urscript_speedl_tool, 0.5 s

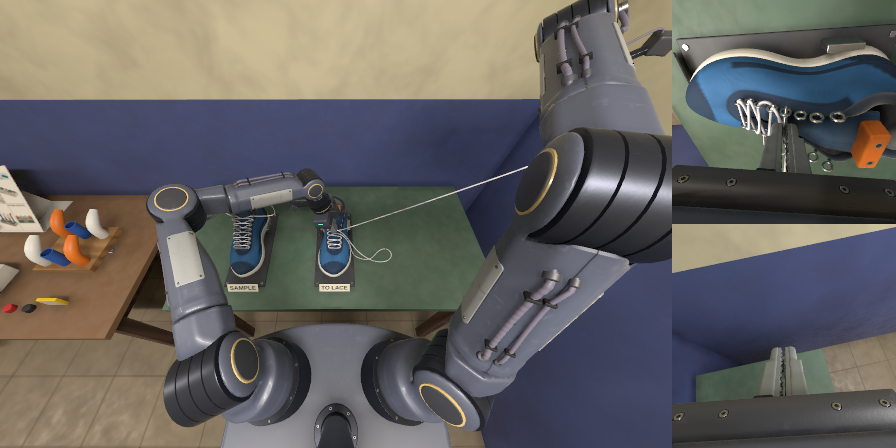R 481 270 392, 63 77 -9, -14 0 -99, 3. L -8 652 454, 29 96 0, 14 -4 99, 4. Base. Head 0 54. Camera 802, 0 81 59, 100 0 0

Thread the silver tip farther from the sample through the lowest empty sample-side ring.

speedl(in_tool([0.000, 0.000, 0.000, 0.00, 0.00, 0.00]), a=5) # right
rq_move(255) # right
speedl(in_tool([0.016, 0.001, 0.001, 0.03, 0.07, -0.08]), a=5) # left
rq_move(255) # left
set_base([0.000, 0.000, 0.000])
set_head([0.00, 0.00])
